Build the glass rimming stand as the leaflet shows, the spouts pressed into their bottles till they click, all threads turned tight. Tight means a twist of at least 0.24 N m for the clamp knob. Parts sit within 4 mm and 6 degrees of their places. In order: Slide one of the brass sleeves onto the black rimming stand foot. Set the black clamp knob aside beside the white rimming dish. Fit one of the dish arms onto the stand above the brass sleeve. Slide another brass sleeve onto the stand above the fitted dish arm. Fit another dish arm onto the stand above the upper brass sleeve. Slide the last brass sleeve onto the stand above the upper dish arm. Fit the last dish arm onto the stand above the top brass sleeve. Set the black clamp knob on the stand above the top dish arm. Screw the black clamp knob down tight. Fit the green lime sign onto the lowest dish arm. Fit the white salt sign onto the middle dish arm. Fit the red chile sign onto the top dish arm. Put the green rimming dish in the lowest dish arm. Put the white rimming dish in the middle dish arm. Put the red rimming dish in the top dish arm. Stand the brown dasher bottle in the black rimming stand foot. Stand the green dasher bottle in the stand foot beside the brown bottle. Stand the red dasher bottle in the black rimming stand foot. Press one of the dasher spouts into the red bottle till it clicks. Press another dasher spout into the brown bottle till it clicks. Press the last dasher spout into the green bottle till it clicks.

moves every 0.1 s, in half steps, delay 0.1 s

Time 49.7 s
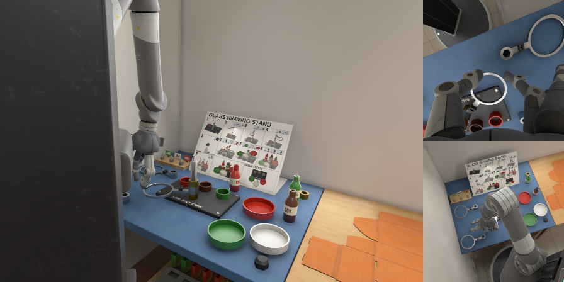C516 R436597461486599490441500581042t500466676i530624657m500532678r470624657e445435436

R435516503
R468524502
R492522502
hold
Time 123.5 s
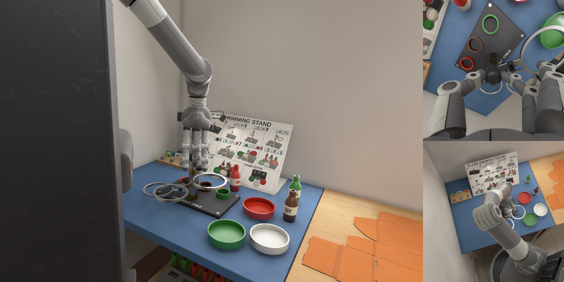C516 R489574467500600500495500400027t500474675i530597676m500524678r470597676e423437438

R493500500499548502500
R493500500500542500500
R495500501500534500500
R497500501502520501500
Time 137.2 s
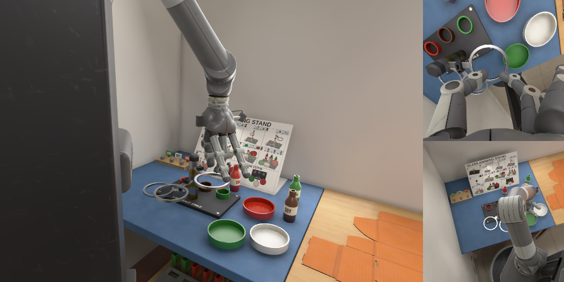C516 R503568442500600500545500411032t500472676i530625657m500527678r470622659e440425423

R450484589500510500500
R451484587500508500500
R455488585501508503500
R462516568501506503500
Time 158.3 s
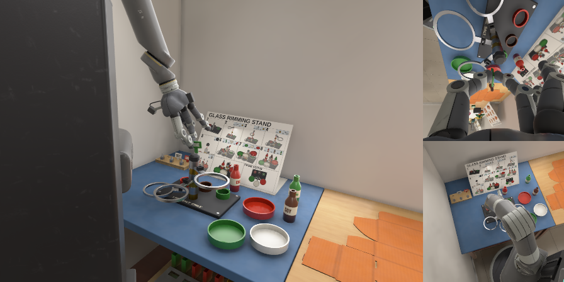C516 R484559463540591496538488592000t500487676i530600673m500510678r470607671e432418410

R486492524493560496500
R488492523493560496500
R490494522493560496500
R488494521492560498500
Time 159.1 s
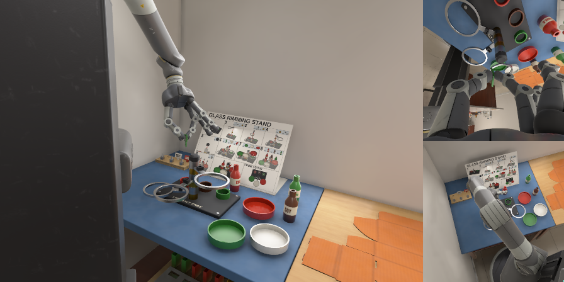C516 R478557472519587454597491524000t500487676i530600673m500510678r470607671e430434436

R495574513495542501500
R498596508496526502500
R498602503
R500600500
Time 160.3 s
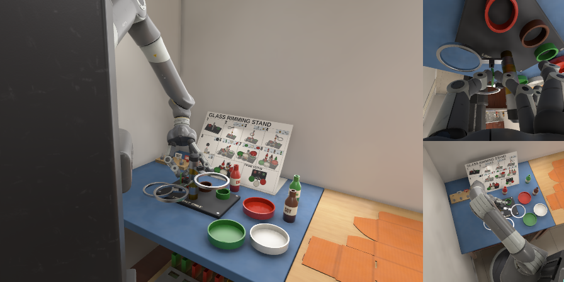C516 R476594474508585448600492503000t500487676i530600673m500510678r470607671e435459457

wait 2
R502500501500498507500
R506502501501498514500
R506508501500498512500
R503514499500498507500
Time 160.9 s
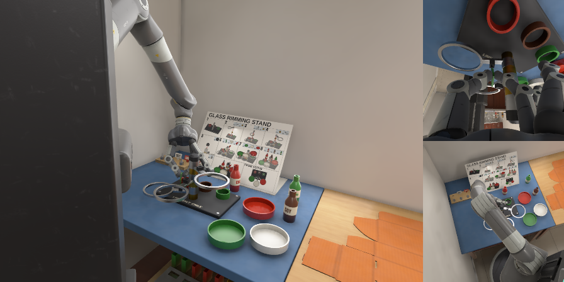C516 R477594474503586449600498504000t500487676i530600673m500510678r470607671e439460457

R500512500
R502508501
R501504505
R499502506
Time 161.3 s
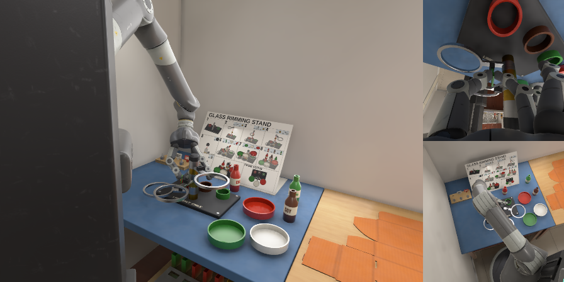C516 R477596474502586449600501504000t500487676i530600673m500510678r470607671e440461458

R498502503
R500504500
R501504498
R500504496504502500500
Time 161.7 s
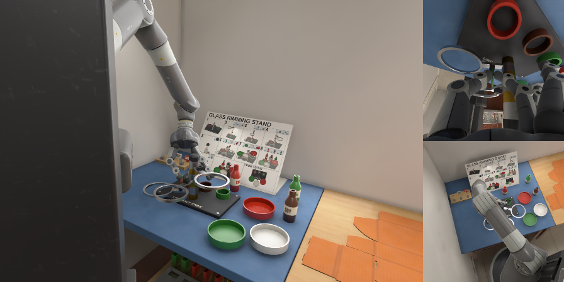C516 R477597475502586449600501504000t500487676i530600673m500510678r470607671e440462458

R498502492512502500500
R499500490514502499500
R500500493503500499500
R498502499486498501500
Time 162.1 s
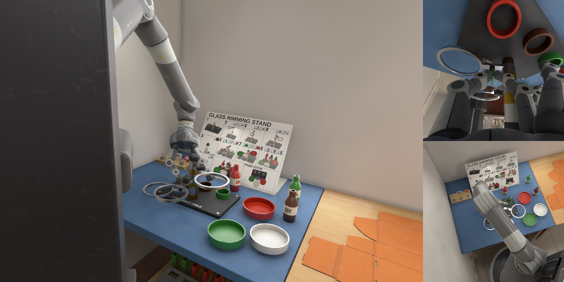C516 R477598473501589455600500503000t500487676i530600673m500510678r470607671e441458456

R496504502478498501500
R497504501477498500500
R499502497477496500500
R498504499477496500500
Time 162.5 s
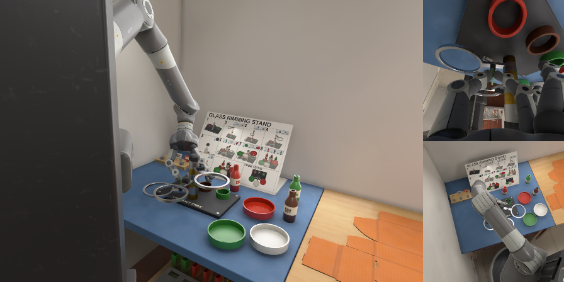C516 R477598473502581441600501505000t500487676i530600673m500510678r470607671e440468461

R499506502477498500500
R500506500478498501500
hold
R499500497496500500500
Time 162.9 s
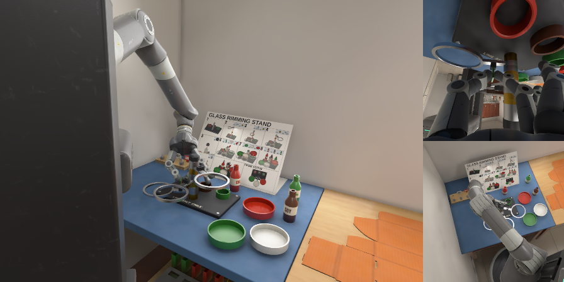C516 R476599473503571429600502507000t500487676i530600673m500510678r470607671e439477465

hold
hold
hold
hold
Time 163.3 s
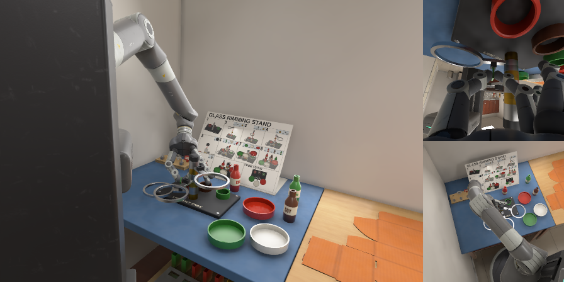C516 R476599473503570429600502507000t500487676i530600673m500510678r470607671e439478465

R498500499m500494498r500503498
Rt500501499m500498499r500501499
R500498500t500499500m500501500r500501500
R500498500t500498500m500502500
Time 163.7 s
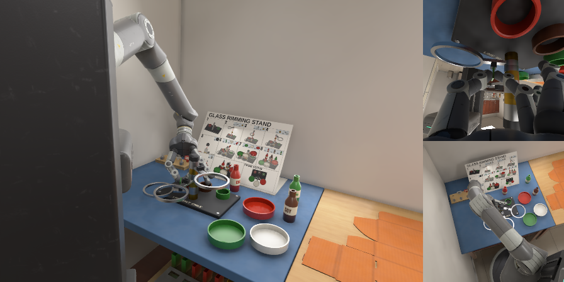C516 R476599473503570429600502507001t500486676i530600673m500510679r470607671e439478465

Rt500497500m500503500r500501499
Rt500496500m500504500
Ri500503498m500504500r500501500
Rt500499500i500513493r500510493
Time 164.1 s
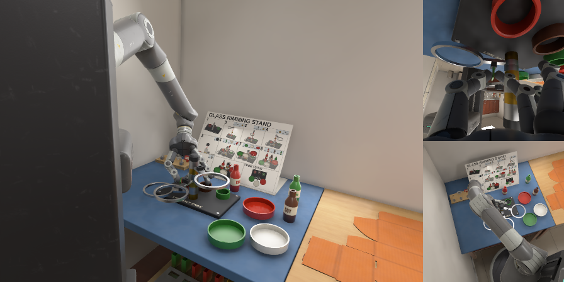C516 R476598473503570429600502507008t500483676i530600673m500514679r470607671e439478465

Ri500518489r500513490
Ri500517488r500510492
Ri500512491m500500499r500509493
R501498503i500508494r500506495
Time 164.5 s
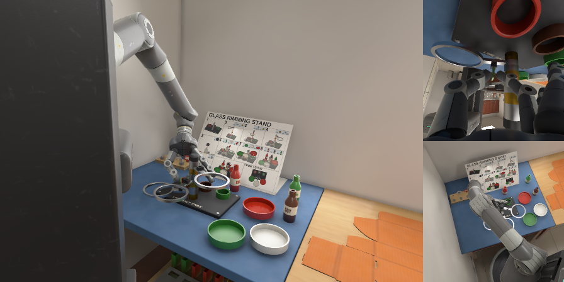C516 R476598473503570429600502507010t500482676i530618662m500516679r470619662e439478465

R500498507
R501494514i500501499r500502498
R500488523
R500474523502498501500r500501499
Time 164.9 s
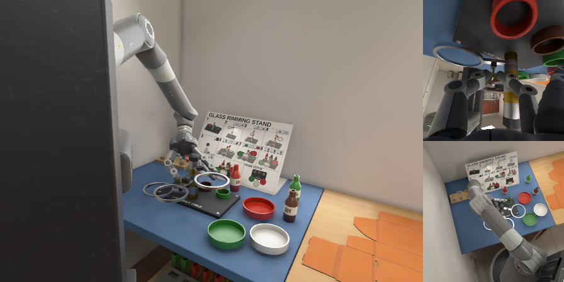C516 R476597476503570429600502507010t500482676i530623658m500516678r470624658e439478465

R497462524506492501500i500503498
R492454544515484502500
R487452569522476502500t500499500i500502498m500501500e483448481
R485448584527472502500
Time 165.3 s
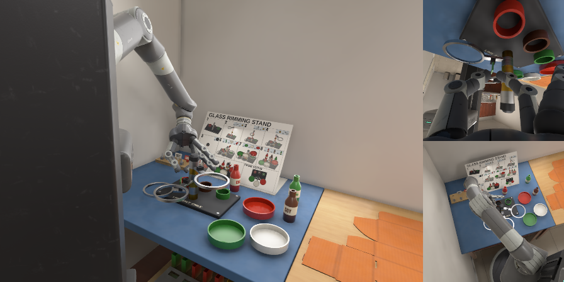C516 R475589484508576435599502516010t500482676i530624657m500516678r470624657e437469462

R489448586527470505500
R489446586528470507500
R487446585527472509500
R487448585527472509500
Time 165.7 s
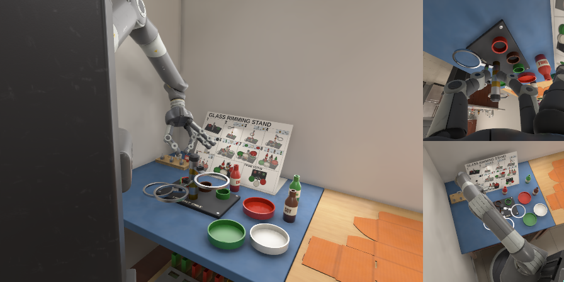C516 R472577504517588456593501538012t500482676i530625657m500516678r470624657e434460457

R489448586527470509500
R490448584526470511500
R491448585526472515500
R491448585525472517500
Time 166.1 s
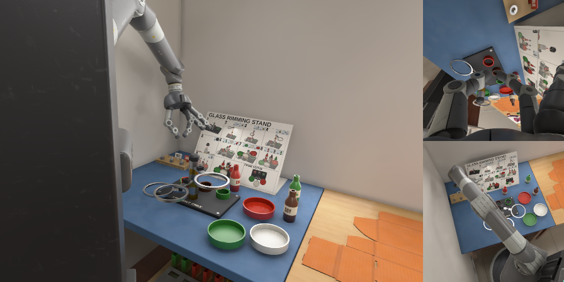C516 R469566524517596478581499558012t500482676i530625657m500516678r470624657e437454454

R494448585525472517500
R491450585525472517500
R490452587522472518500
R491464590520472521500
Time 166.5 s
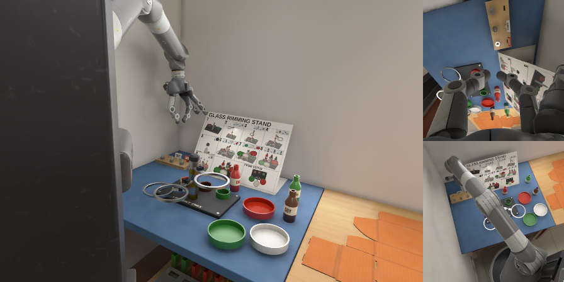C516 R467554544507600498567497575012t500482676i530625657m500516678r470624657e443455454

R495486587519474523500
R496534565515480518500
R498580538512488512500
R497602517
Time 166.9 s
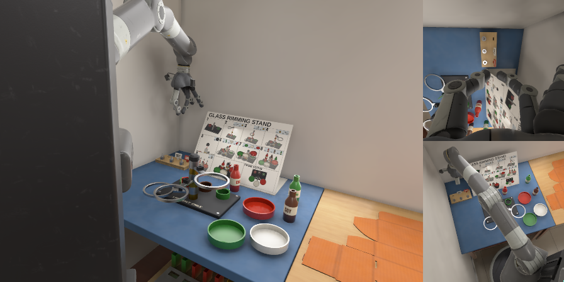C516 R465556560492599509553496585012t500482676i530625657m500517678r470624657e451469460

R500606504
R500608500502500501500
R501608498
R501604498
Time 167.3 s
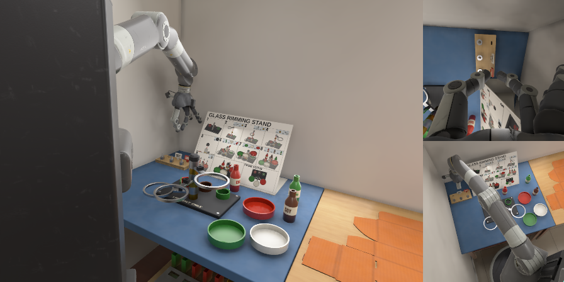C516 R464579562490599511551496586012t500482676i530625657m500517678r470624657e452480463

R500594500
R500570500
R501546498
R501522498
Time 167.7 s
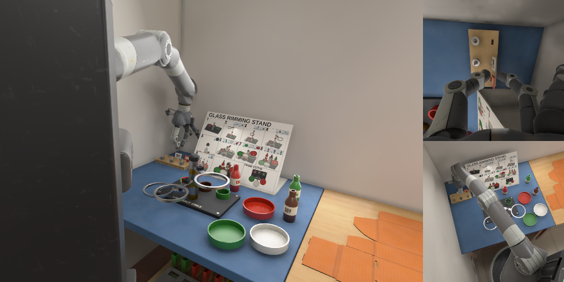C516 R464597562490599511552496586012t500481676i530625657m500517678r470624657e453489466

hold
hold
hold
hold
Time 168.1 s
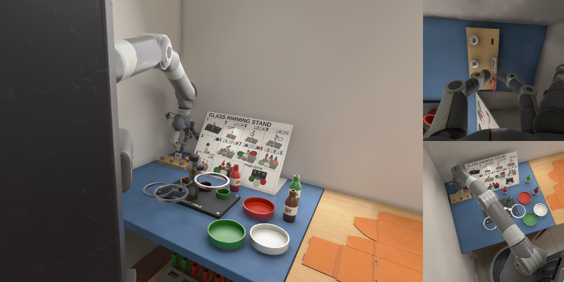C516 R465599562490599511552495585012t500481676i530625657m500517678r470624657e453490466

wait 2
R502518501
R505538503
R504544500
R502536501t500505500m500496500
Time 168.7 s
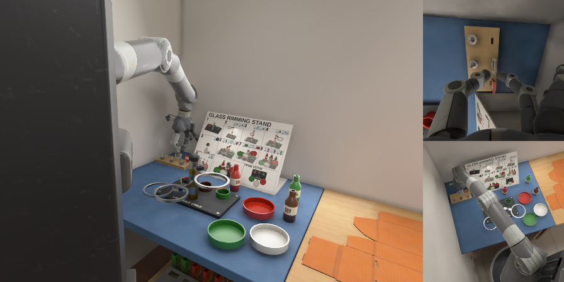C516 R465604562490599511552496586012t500481676i530625657m500517678r470624657e454495467

R500520500500500500500
R500508500t500506500m500495500
Rt500506500m500495500
Rt500505500m500495500
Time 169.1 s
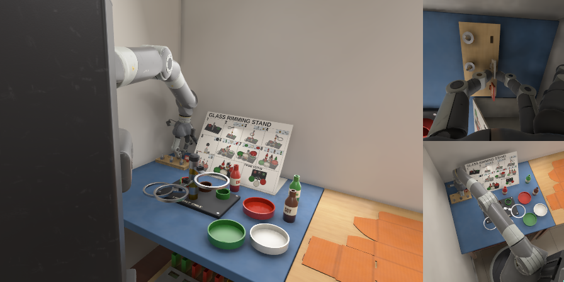C516 R465608562490599511552496586003t500486676i530625657m500513678r470624657e454498467

Rt500502499i500499501m500497499
Rt500504497i500495505m500493496r500495504
Ri500493506m500492496r500493506
Rt500506498i500493506m500491497r500493506
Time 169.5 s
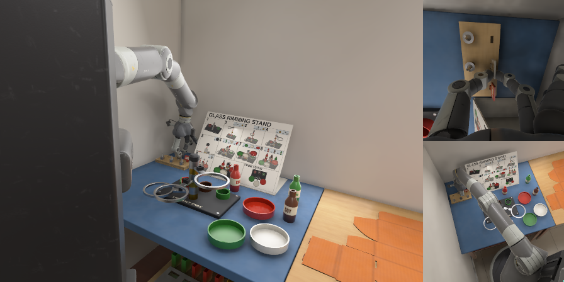C516 R465608562490599511552496586000t500488676i530622659m500511678r470622659e454498467

Ri500492506m500492497r500492506
R498494496i500492506r500492506
R495488492i500492506r500492506
R496478495i500492505r500492505
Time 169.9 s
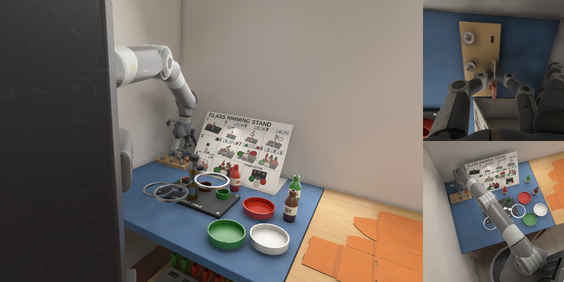C516 R465607562490599511552496586000t500488676i530613666m500511678r470613666e454495467

R500472500i500495503r500493504
R502464501
R500450500i500496502r500495503
R500424500r500495503
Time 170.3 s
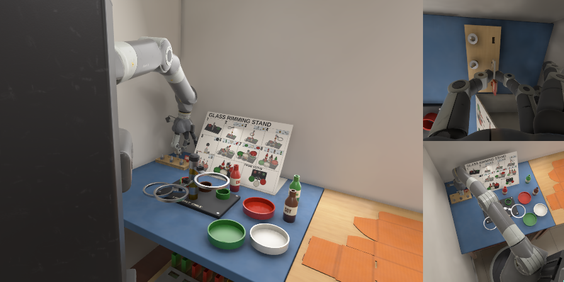C516 R465600561490599511552496586000t500488676i530607670m500511678r470605671e453489466

R500404500i500496502
R500396500i500496502
R498396499
R500396500
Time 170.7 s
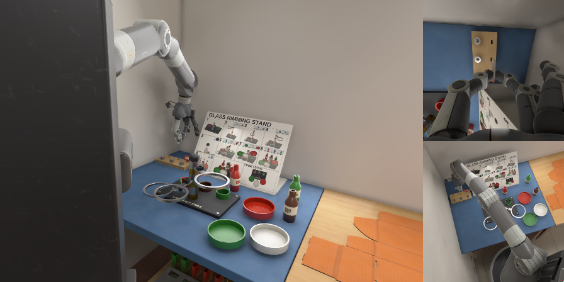C516 R465579561490599511552495585000t500488676i530602673m500511678r470601674e452475462

R501396498
R501398494497502501500e501462482
R503400483497508501500
R509418457497524498500
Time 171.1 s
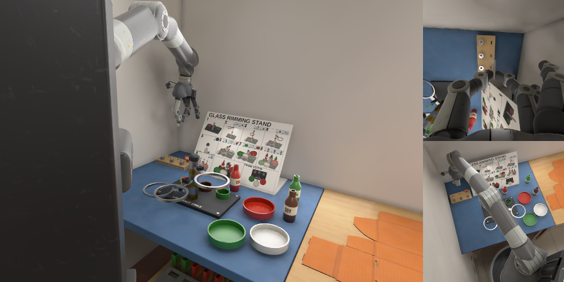C516 R465556560491599511553496585000t500488676i530601674m500511678r470600674e452464457

R516440430496540495500
R520470412494550494500
R522496404494554494500
R524508400493556496500
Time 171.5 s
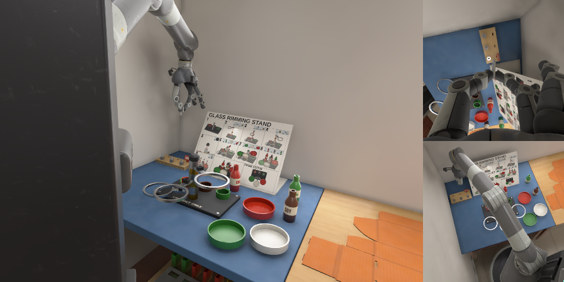C516 R469545544497599511577495564000t500488676i530601674m500511678r470600674e447444444

R525510399492558498500
R525510399490558497500
R524510400490556497500
R524510400490556497500
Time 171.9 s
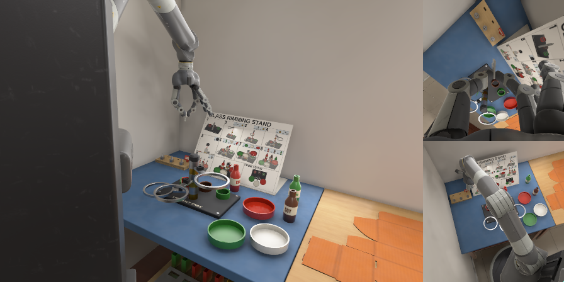C516 R475548522503600506597495524000t500488676i530600674m500511678r470600674e441433434

R524510400489556498500
R526510401489556498500
R526510401490558501500
R526510401490558501500
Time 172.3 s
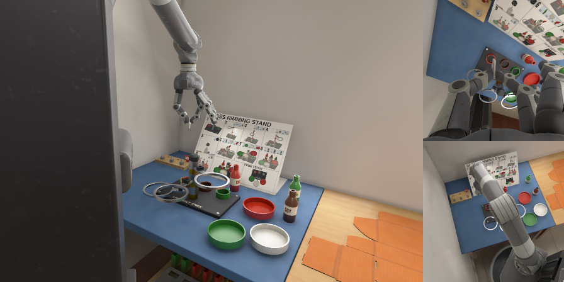C516 R481550499505600498598495481000t500488676i530600674m500511678r470600674e439427426

R526510401490556501500
R526510401491556504500
R527510400491556504500
R529512401492556505500e515486474
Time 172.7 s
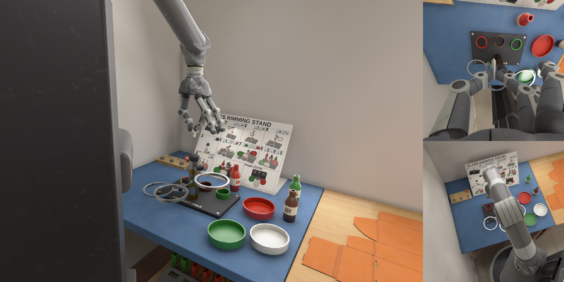C516 R487552477500600491580494440000t500488676i530600674m500511678r470600674e439423420

R525520406492554505500e519492479
R520542426494542503500e519504504
R514562453496528502500
R506558478497514501500
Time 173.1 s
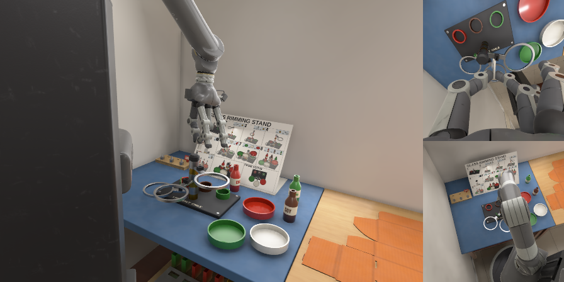C516 R492559458493599488554494416000t500488676i530600674m500511678r470600674e444424420

R502540492
R499518497
R498504499
R500500500
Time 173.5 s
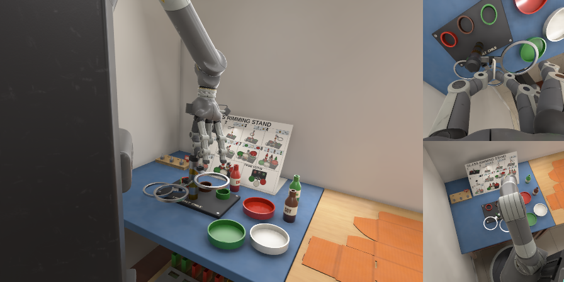C516 R492566457492599487551493414000t500488676i530600674m500511678r470600674e445426423

hold
hold
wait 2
R501502498505500503500
R502506497510500506500
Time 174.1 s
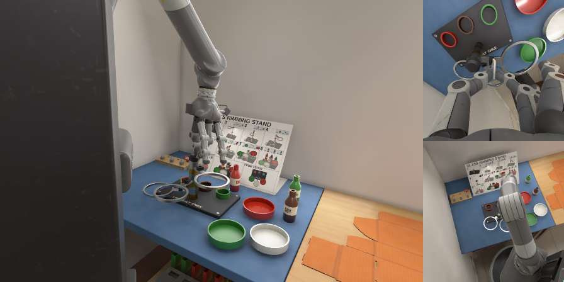C516 R492567457491599489551495414000t500488676i530600674m500511678r470600674e446426423

R502508497509500505500
R500510500
R499510502
R502508501
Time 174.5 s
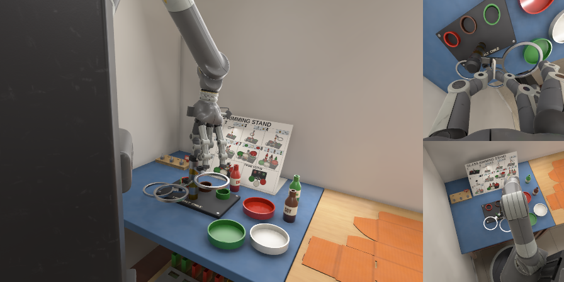C516 R493569456489599492551499414000t500488676i530600674m500511678r470600674e448426423

R504504500
R505502503
R503504502
R500504500
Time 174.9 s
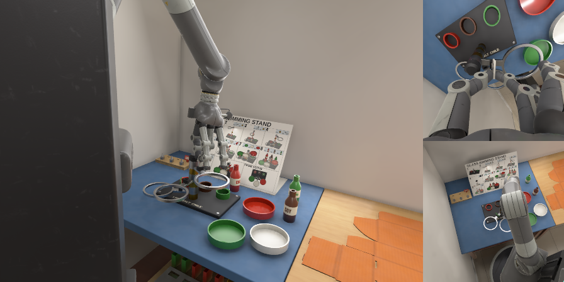C516 R493570457489599492551499414000t500488676i530600674m500511678r470600674e449427424

R498504499501500498500
R495506497503500495500
R490506497507502488500
R489506496510502483500
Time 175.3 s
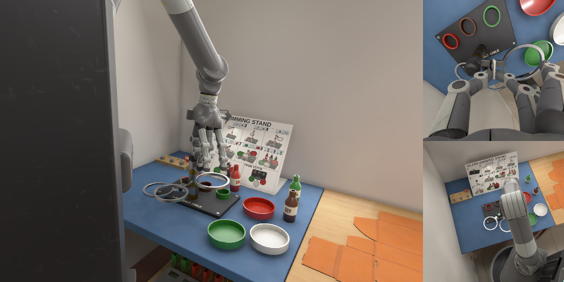C516 R492571456493600495550499414000t500488676i530600674m500511678r470600674e447425422

R489506496511502481500
R489506498510502483500
R491508499510502483500
R492508498510502483500
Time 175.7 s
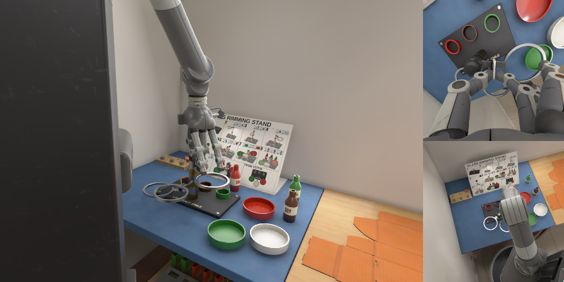C516 R491573456507600503549500413000t500488676i530600674m500511678r470600674e442422418

R494504499
hold
hold
R500500500
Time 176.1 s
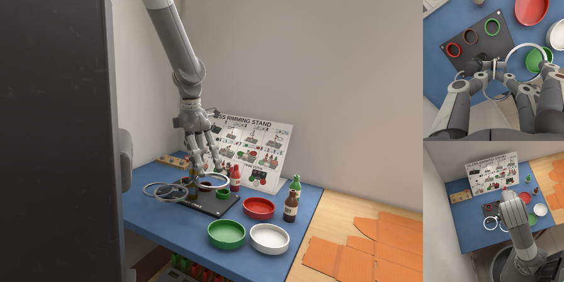C516 R490573456511599506548500413000t500488676i530600674m500511678r470600674e440422417

hold
hold
hold
Rt500503499m500496499
Rt500499500m500499500
